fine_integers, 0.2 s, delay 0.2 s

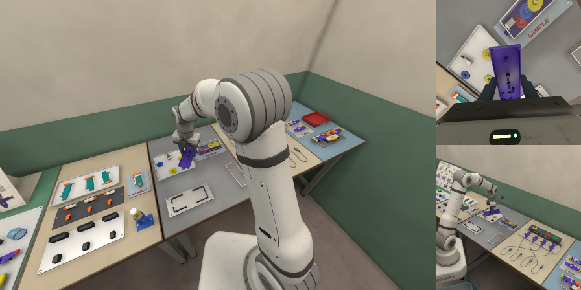R 462 355 916, 0 6 -100, -10 -99 -6, 53. Base. Camera 5 159 1442, 71 8 -70, 11 -99 0
46185,35490,91593,-30784,1483,-7,5285,0,0,0

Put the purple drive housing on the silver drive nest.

39845,34668,90421,-28193,11402,1372,4339,2,0,3
